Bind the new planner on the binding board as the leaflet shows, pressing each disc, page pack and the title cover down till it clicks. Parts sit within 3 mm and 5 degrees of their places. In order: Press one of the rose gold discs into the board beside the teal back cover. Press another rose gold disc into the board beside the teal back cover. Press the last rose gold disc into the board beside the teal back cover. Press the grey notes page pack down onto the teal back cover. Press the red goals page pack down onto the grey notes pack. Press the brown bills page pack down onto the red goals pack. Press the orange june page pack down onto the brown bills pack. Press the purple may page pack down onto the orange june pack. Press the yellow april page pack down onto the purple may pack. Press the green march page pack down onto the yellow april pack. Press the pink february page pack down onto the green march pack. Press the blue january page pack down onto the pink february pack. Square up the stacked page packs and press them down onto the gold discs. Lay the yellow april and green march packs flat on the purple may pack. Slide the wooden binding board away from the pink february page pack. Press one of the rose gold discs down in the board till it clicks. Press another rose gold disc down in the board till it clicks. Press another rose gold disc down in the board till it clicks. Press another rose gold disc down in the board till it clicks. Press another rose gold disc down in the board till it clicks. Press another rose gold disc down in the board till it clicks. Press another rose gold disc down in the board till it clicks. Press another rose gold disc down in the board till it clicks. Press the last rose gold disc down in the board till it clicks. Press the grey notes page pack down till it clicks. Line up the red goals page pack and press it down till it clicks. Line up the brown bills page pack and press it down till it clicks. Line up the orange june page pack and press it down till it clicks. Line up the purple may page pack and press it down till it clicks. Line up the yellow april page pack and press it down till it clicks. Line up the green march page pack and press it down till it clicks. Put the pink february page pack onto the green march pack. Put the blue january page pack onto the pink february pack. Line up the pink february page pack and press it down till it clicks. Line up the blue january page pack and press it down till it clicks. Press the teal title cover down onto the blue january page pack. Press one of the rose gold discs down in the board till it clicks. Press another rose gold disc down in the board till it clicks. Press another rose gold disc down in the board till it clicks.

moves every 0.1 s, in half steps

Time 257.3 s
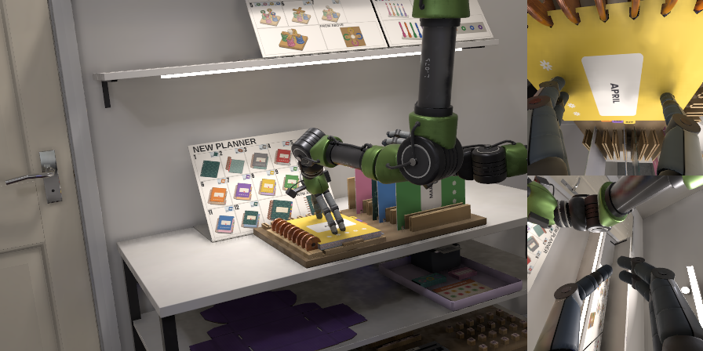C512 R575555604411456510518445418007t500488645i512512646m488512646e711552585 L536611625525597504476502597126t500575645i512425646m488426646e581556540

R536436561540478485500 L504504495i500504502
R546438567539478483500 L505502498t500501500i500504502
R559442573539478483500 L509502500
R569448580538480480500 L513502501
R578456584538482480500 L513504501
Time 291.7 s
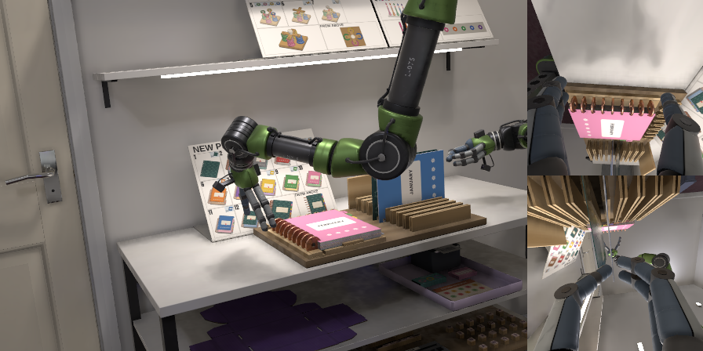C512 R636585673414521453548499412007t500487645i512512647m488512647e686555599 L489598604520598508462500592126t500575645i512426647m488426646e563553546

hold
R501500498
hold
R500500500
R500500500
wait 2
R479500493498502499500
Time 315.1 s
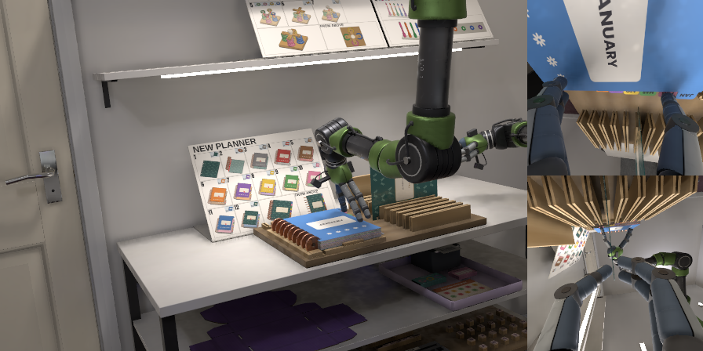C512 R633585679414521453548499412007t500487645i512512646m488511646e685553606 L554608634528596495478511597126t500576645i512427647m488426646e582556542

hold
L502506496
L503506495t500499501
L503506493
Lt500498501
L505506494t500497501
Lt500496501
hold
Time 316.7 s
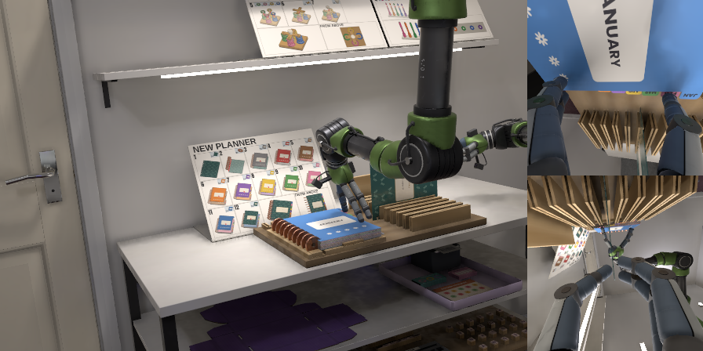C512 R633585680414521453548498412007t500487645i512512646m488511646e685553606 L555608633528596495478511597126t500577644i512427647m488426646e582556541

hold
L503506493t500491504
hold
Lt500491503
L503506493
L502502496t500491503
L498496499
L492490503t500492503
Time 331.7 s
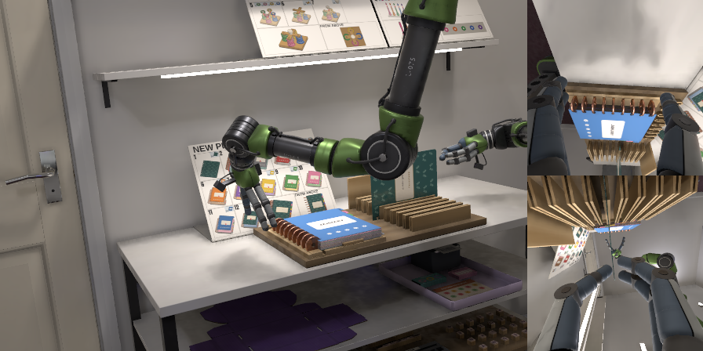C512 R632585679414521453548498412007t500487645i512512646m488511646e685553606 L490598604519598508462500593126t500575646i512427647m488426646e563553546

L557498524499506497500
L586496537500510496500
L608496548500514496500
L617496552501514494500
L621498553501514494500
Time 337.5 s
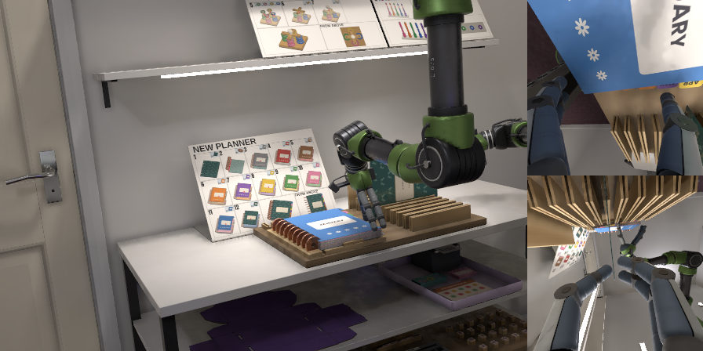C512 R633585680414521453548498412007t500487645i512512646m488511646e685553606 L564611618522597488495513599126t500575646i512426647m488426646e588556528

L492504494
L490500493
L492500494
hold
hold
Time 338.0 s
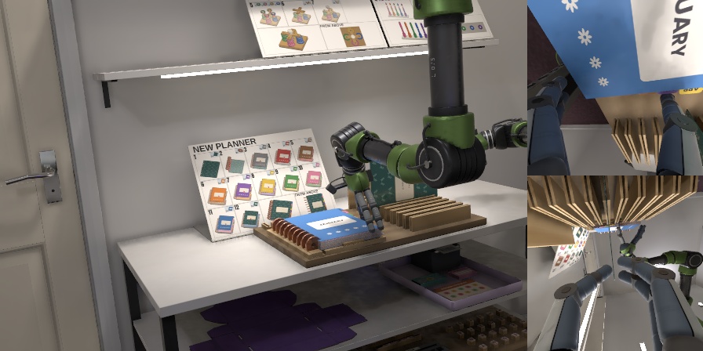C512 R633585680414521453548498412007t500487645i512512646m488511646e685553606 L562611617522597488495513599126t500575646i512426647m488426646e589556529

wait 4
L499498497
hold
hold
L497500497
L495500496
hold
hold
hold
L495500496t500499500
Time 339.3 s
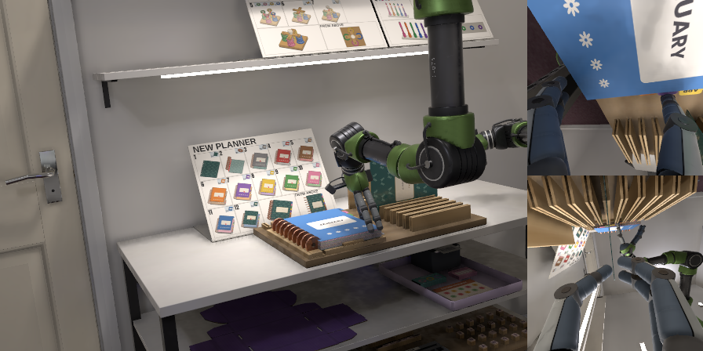C512 R633585680414521453548498412007t500487645i512512646m488511646e685553606 L561611617522597488495513599126t500576645i512426647m488426646e589556529

L494500495
L494500495
hold
Lt500498501
hold
Lt500497501
L498500495
L507500490500498500500
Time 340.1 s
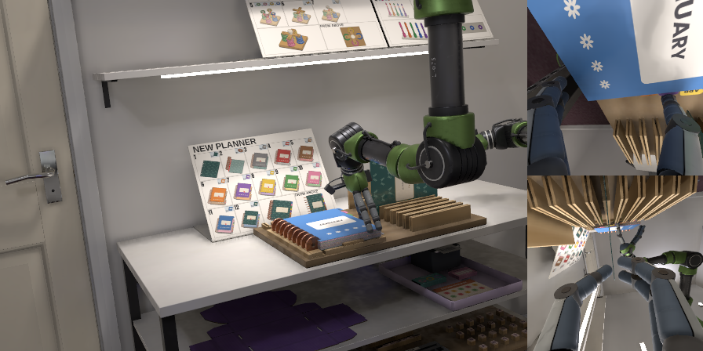C512 R633585680414521453548498412007t500487645i512512646m488511646e685553606 L561611617522597488496513599126t500576645i512426647m488426646e589556529

L515502481t500497501
L520504470
L519502464t500497501
L507500470t500498501
L499500482t500501500
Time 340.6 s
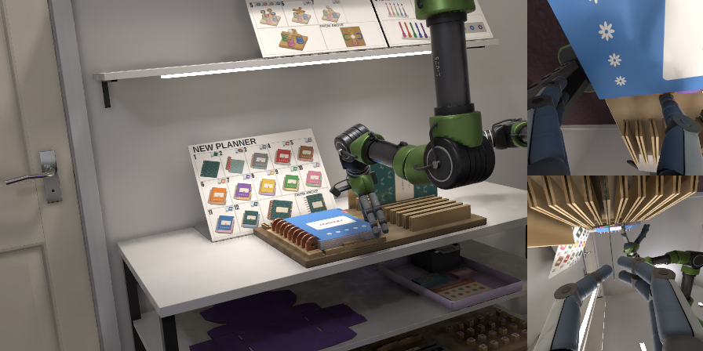C512 R633585679414521453548499412007t500487645i512512646m488511646e685553606 L564612611522597488495513599126t500573646i512426647m488426646e591555523

L495500491
hold
hold
hold
L507502490
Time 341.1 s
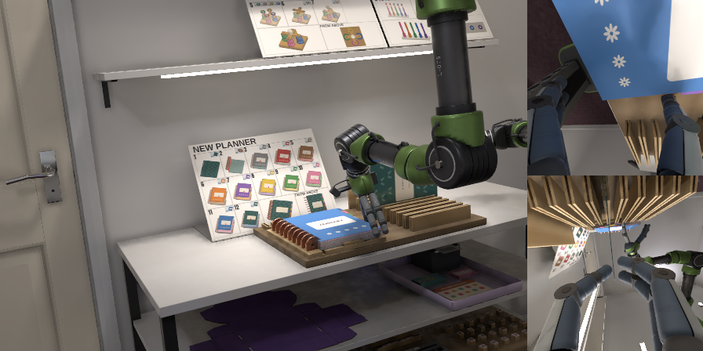C512 R633585680414521453548498412007t500487645i512512646m488511646e685553606 L564612611522597488496513599126t500576645i512426647m488426646e592555523

L515502483
L520504472t500498501
L516502465
L507502470
L498500481t500501500
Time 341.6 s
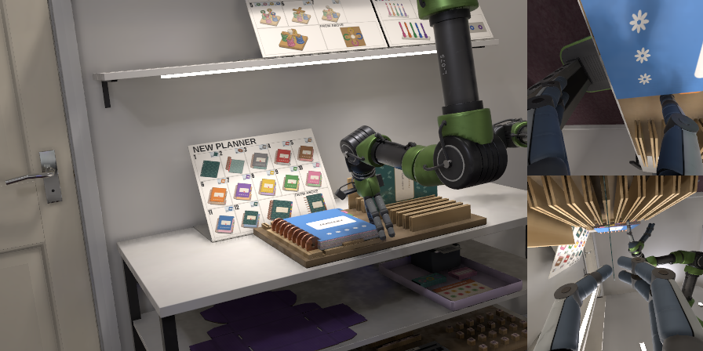C512 R633585679414521453548499412007t500487645i512512646m488511646e685553606 L566612605522597488495513599126t500575646i512426647m488426646e594554518

hold
hold
L499500497t500499500
Lt500498500
hold
L500498496
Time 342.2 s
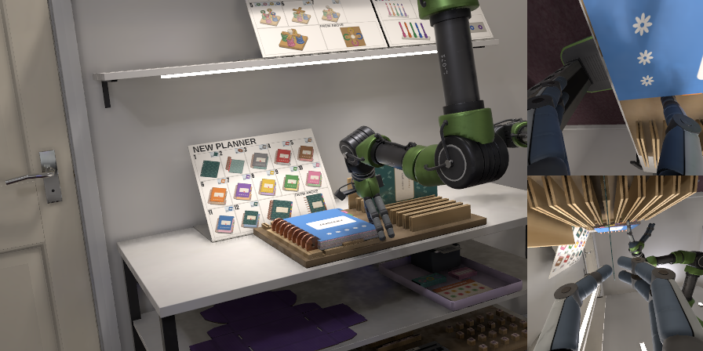C512 R633585680414521453548498412007t500487645i512512646m488511646e685553606 L566612605522597488496513599126t500576645i512426647m488426646e595554517

L509498491
L516498483t500498501
L521500472
L518500466t500500501
L507500470t500501500
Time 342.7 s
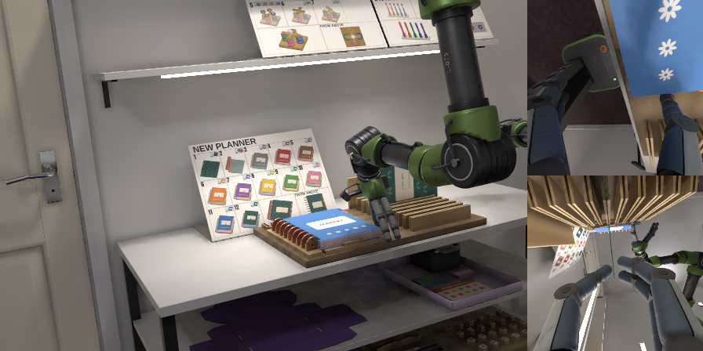C512 R633585679414521453548499412007t500487645i512512646m488511646e685553606 L569612600522597488495513599126t500575646i512426647m488426646e597552513

L498500481
L493500490
L495500496
hold
hold
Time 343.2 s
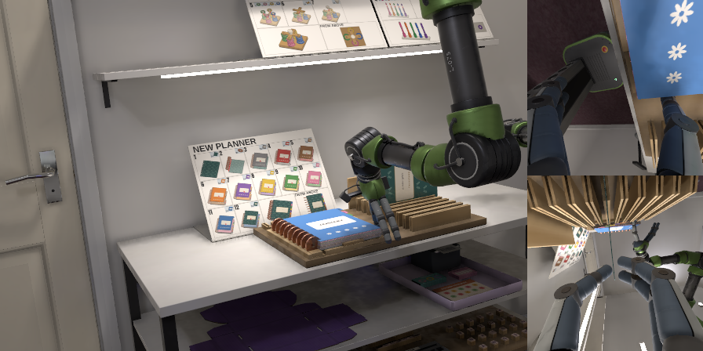C512 R633585680414521453548498412007t500487645i512512646m488511646e685553606 L569612599522597488495513599126t500576645i512426647m488426646e598552512

L509498491
L518498484t500499500
L523498473
L519500464
L505500469
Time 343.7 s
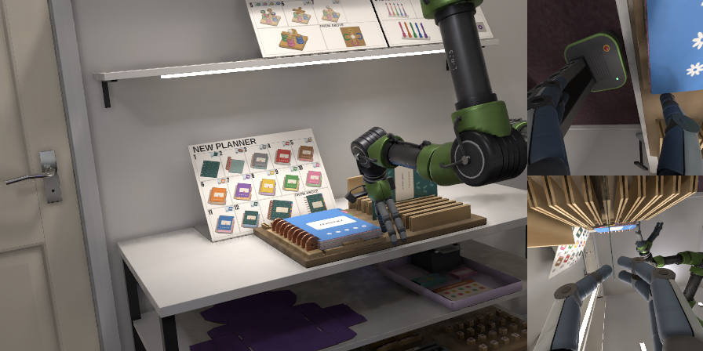C512 R633585680414521453548498412007t500487645i512512646m488511646e685553606 L572612594522597488495513599126t500575645i512426647m488426646e600551508

L497500479
L493500490
L495500496
hold
hold
L505496503
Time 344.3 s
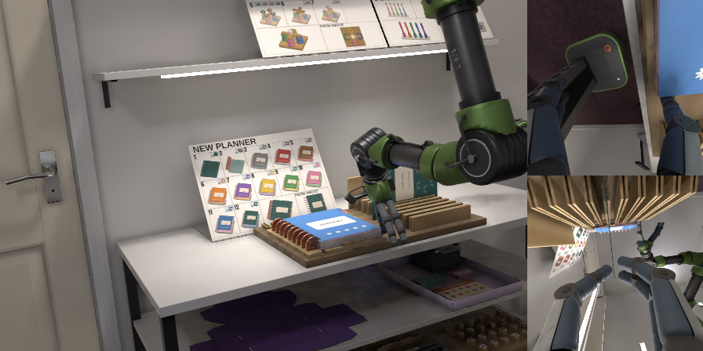C512 R633585680414521453548498412007t500487645i512512646m488511646e685553606 L571612593522597488496513599126t500575645i512426647m488426646e601550507

L511490505
L509470504
L499450502
L474432499
L444424496
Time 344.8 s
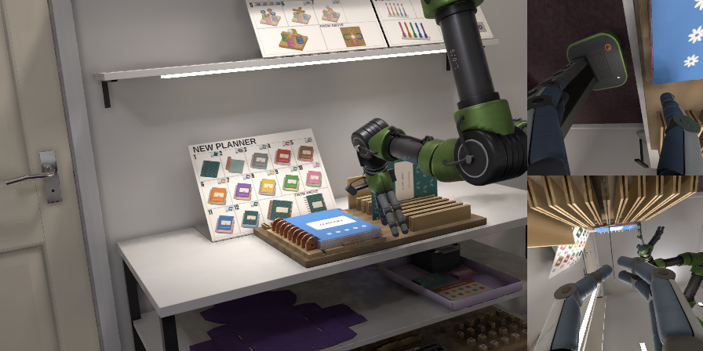C512 R633585680414521453548498412007t500487645i512512646m488511646e685553606 L571605594522597488495513599126t500575645i512426647m488426646e601550507

L410436500502496501500
L386454505504492502500
L371476513506484501500
L365490521508478502500
L363498525508474502500
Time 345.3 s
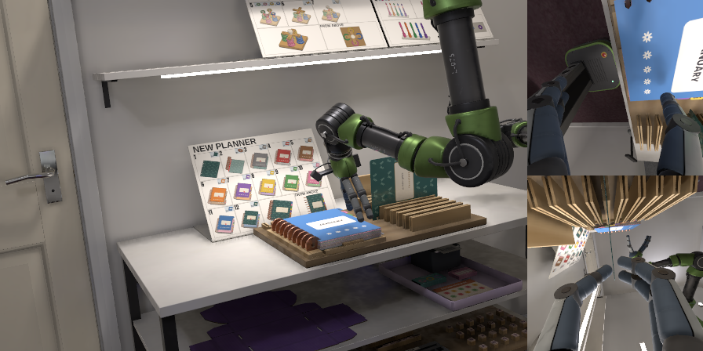C512 R633585680414521453548498412007t500487645i512512646m488511646e685553606 L548596596523597493487510599126t500575645i512426646m488426646e598554523

L364500528509472504500
L364500528509472504500
L364502528509472504500
L364502523509476504500
L364502519507480503500
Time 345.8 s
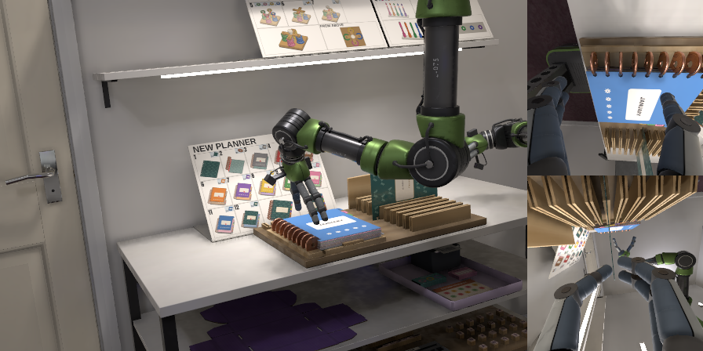C512 R633585680414521453548498412007t500487645i512512646m488511646e685553606 L519597603522598504468503595126t500575645i512426646m488426646e583556537

L364504508505486504500
L367504498
L386504494
L411502492
L450502494
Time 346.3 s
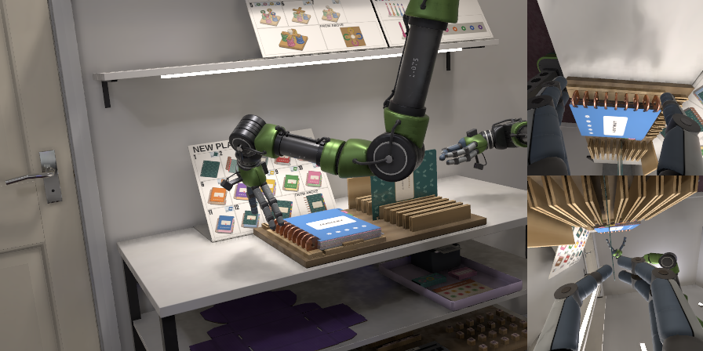C512 R632585680414521453548498412007t500487645i512512646m488511646e685553606 L492598604520598507462501592126t500575645i512426646m488426646e565553545

L478500496502500501500
hold
hold
hold
hold
hold
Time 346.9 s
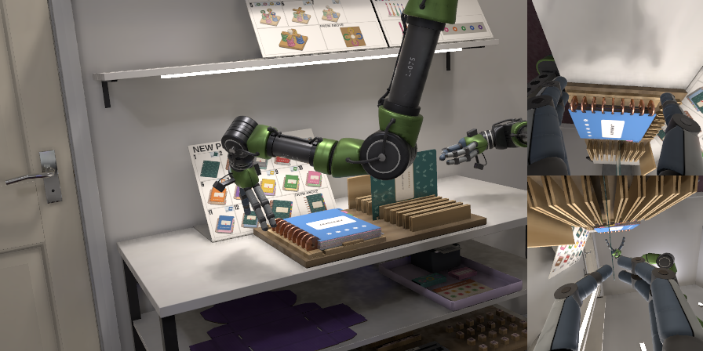C512 R633585679414521453548498412007t500487645i512512646m488511646e685553606 L489598604520598508462500592126t500575645i512426646m488426646e563553546

L523498508497504501500
L547496522496510500500
L583494540492518498500
L608492552492524498500
L625492560490528498500
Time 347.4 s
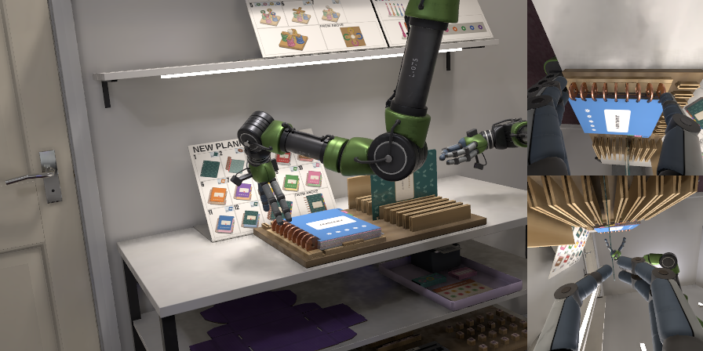C512 R632585679414521453548498412007t500487645i512512646m488511646e685553606 L503597610521598502472504596126t500575645i512426646m488426646e567554546

L630494562491530496500
L629492564489530495500
L629494564491528496500
L628500561493524497500
L629510559495518497500
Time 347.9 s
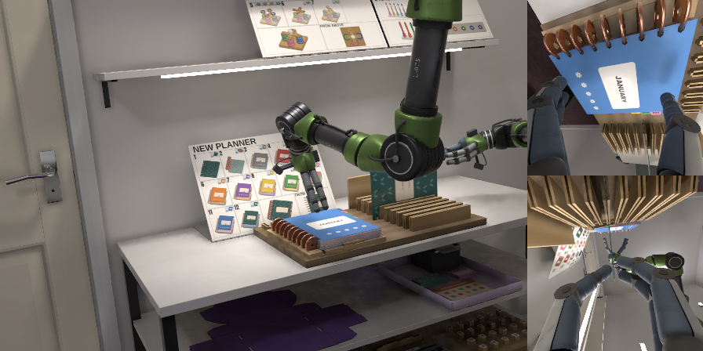C512 R633585680414521453548498412007t500487645i512512646m488511646e685553606 L531597624521597490492512599126t500575645i512426646m488426646e575555547

L628520557
L622528556
L601538544
L575546532
L547546517
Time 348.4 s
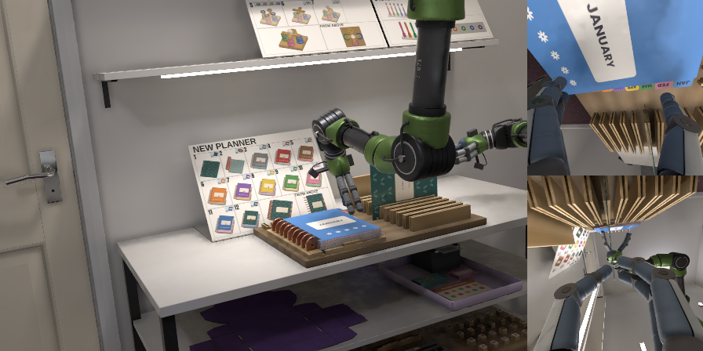C512 R633585680414521453548498412007t500487645i512512646m488511646e685553606 L553604634521597488495513599126t500575645i512426646m488426646e580555546

L524540509
L508528502
L498518499
L493508497
L492504494
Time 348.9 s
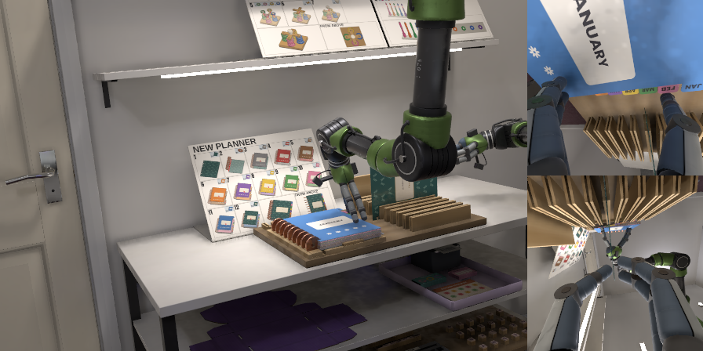C512 R633585680414521453548498412007t500487645i512512646m488511646e685553606 L554609635522597489495513599126t500575645i512426646m488426646e580555545

L494500495
hold
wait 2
L504500495
L511500490
L517502477
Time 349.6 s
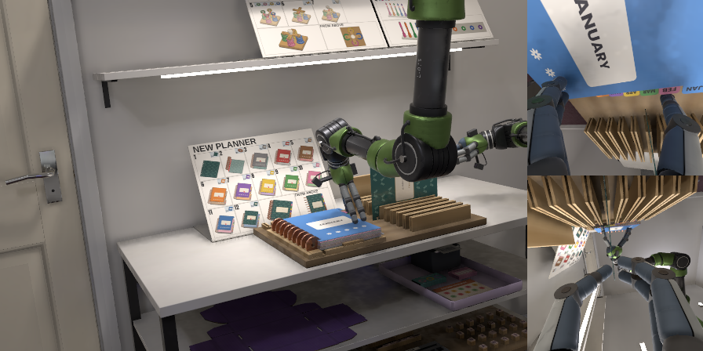C512 R633585680414521453548498412007t500487645i512512646m488511646e685553606 L554610634522597489495513599126t500575645i512426646m488426646e581555545

L520502465
L517502464
L512500470
hold
L500498491
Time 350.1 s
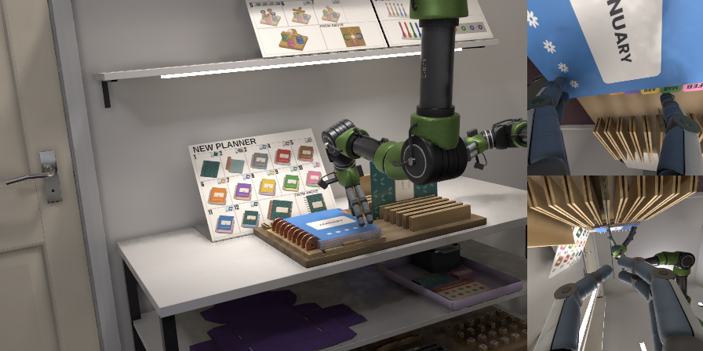C512 R633585679414521453548499412007t500487645i512512646m488511646e685553606 L558610628522597489495513599126t500575645i512426646m488426646e584556539

hold
L497500497
L497500497
hold
hold
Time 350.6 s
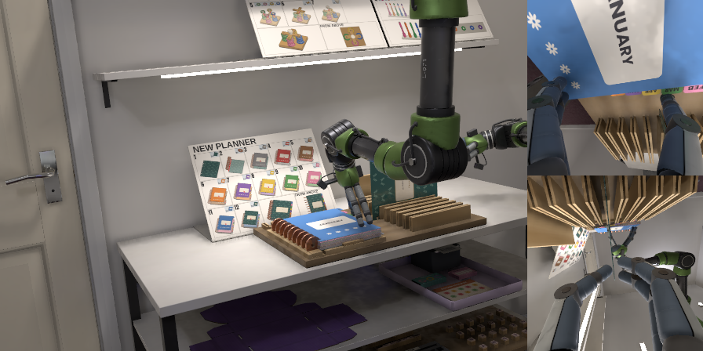C512 R633585680414521453548498412007t500487645i512512646m488511646e685553606 L557610628522597489495513599126t500575645i512426646m488426646e584556539

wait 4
L499498497
hold
Lt500500501
hold
hold
L499500497
hold
hold
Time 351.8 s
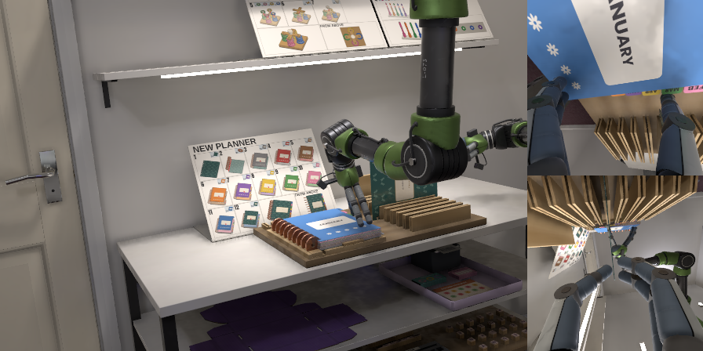C512 R633585680414521453548498412007t500487645i512512646m488511646e685553606 L557610628522597489495513599126t500576646i512426646m488426646e584556539

hold
Lt500499499
hold
hold
L499498497
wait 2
L499500497t500500501
hold
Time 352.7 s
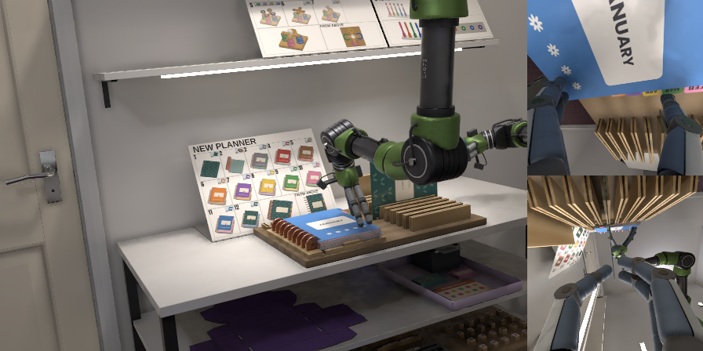C512 R633585680414521453548498412007t500487645i512512646m488511646e685553606 L557610627522597489495513599126t500575645i512426646m488426646e584556539

hold
hold
L503498503
L503496512
L488492545
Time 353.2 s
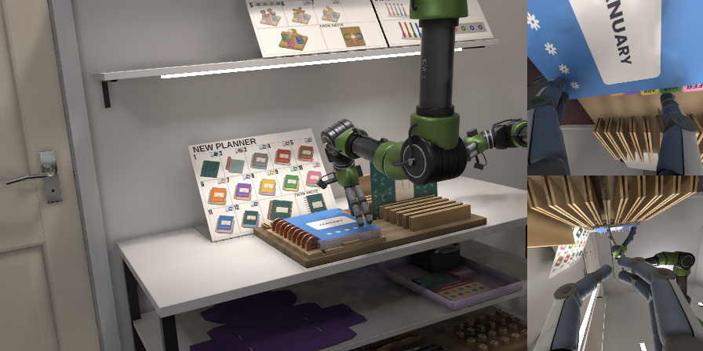C512 R633585679414521453548498412007t500487645i512512646m488511646e685553606 L557610629522597489495513599126t500575646i512426646m488426646e583556539

L472490575
L467490577
L473496554
L483498523
L489498504
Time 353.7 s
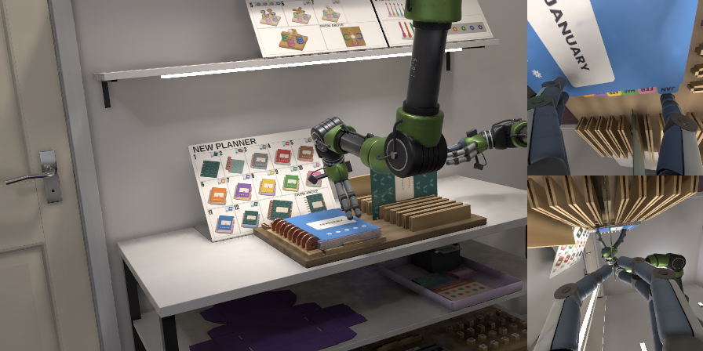C512 R633585680414521453548498412007t500487645i512512646m488511646e685553606 L551609641522597488495513599126t500575646i512426646m488426646e578554551

L493498497
L494498495
hold
hold
hold
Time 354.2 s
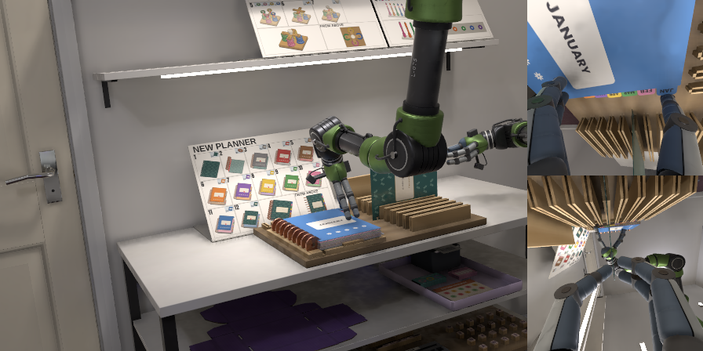C512 R633585680414521453548498412007t500487645i512512646m488511646e685553606 L551609641522597489495513599126t500575646i512426646m488426646e577554552

hold
hold
L497500497
L497500497
hold
Lt500499500
hold
hold
L495498496
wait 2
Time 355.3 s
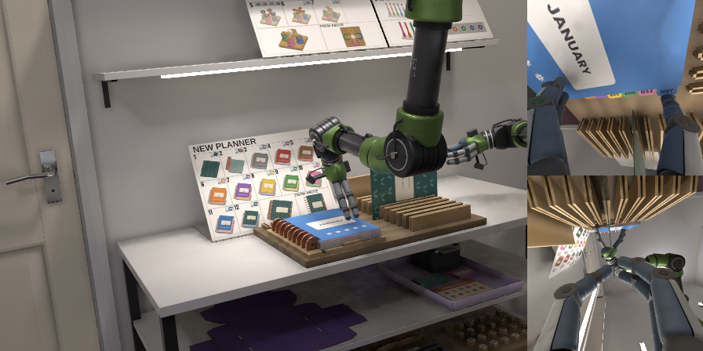C512 R633585680414521453548498412007t500487645i512512646m488511646e685553606 L550609640522597488496513599126t500576645i512426646m488426646e577554552

L495500496t500498500
hold
Lt500498501
hold
Lt500497502
hold
L495500497
hold
Lt500496501
L494500495
hold
Lt500497502
L495500496
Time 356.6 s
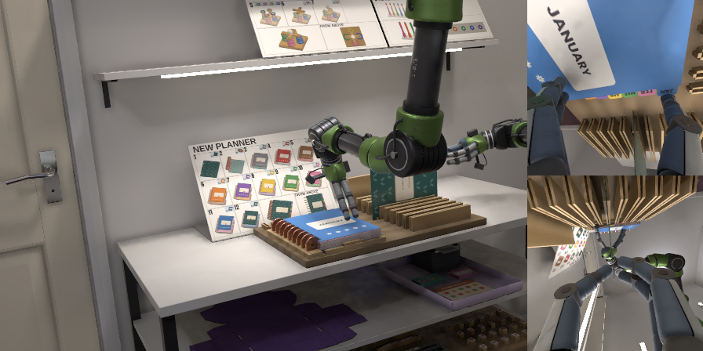C512 R633585680414521453548498412007t500487645i512512646m488511646e685553606 L550609640522597489497512599126t500576645i512426646m488426646e577554552

L499500497t500496502
L503500499
L508498502
L512498503
L510498502
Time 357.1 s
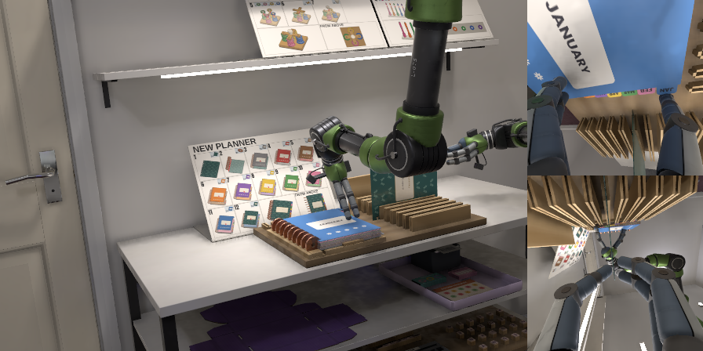C512 R633585680414521453548498412007t500487645i512512646m488511646e685553606 L551609641522597489496513599126t500573646i512426646m488426646e577554552

Lt500500501
L503498499t500502499
hold
Lt500502499
L503498495
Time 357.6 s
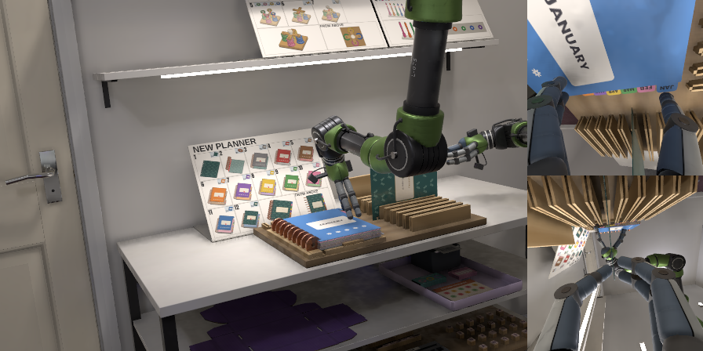C512 R633585680414521453548498412007t500487645i512512646m488511646e685553606 L552608641522597489495513599126t500574646i512426646m488426646e578554552

L509500476
L520502452
L527504436
L533504429
L531502428
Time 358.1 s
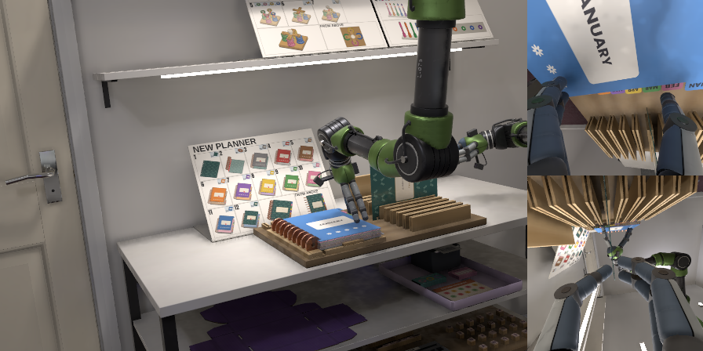C512 R633585680414521453548499412007t500487645i512512646m488511646e685553606 L556609632522597489495513599126t500575646i512426646m488426646e582556543

L529504432
L520506452
L512508475
L503506493
hold
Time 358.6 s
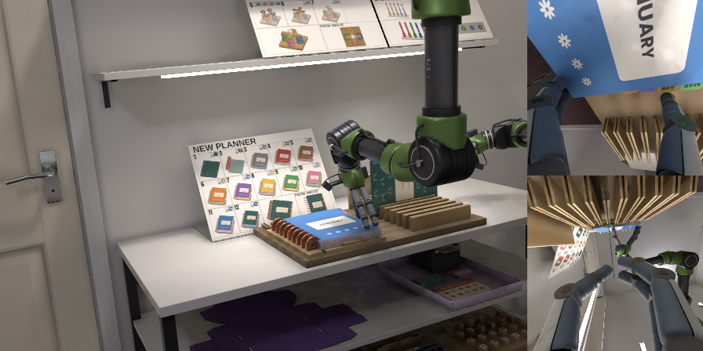C512 R633585679414521453548499412007t500487645i512512646m488511646e685553606 L560610623522597489495513599126t500575646i512426646m488426646e586556534

hold
hold
hold
L497500497
L494500495
hold
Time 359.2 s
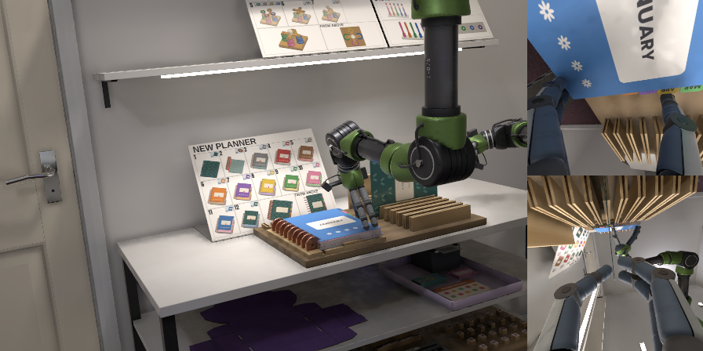C512 R633585680414521453548498412007t500487645i512512646m488511646e685553606 L559611623522597489495513599126t500575646i512426646m488426646e586556534

hold
hold
L497498497
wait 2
L497500497
Lt500499499
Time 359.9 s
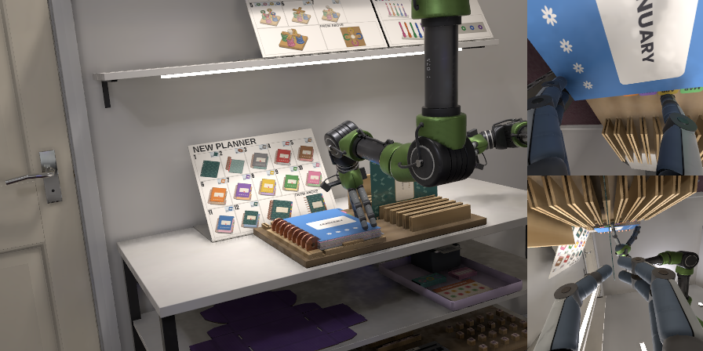C512 R633585680414521453548498412007t500487645i512512646m488511646e685553606 L559610623522597489495513599126t500576646i512426646m488426646e586556534

hold
hold
L503494499
L504490500
L499482497t500500501
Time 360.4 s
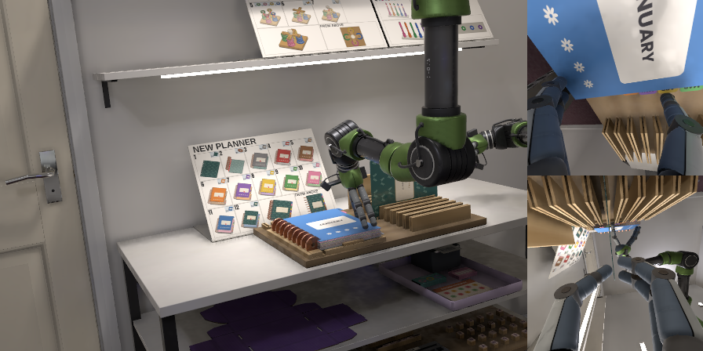C512 R633585680414521453548498412007t500487645i512512646m488511646e685553606 L559610623522597488495513599126t500575645i512426646m488426646e586556534

L492478494
L484484491
L481494489
L484504492
L491510496
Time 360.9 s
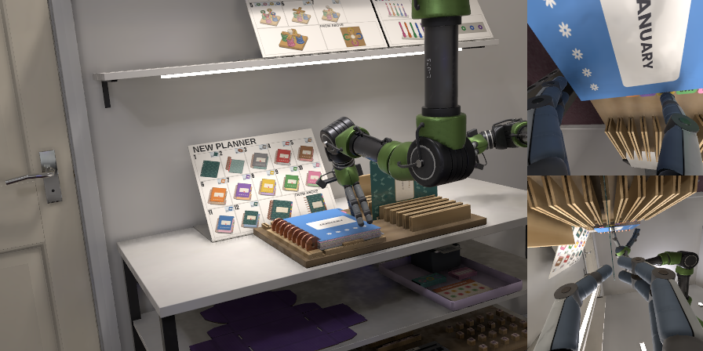C512 R633585680414521453548498412007t500487645i512512646m488511646e685553606 L556608621522597489495513599126t500575645i512426646m488426646e586556534

L498512499
L501512498
L502510496
hold
hold
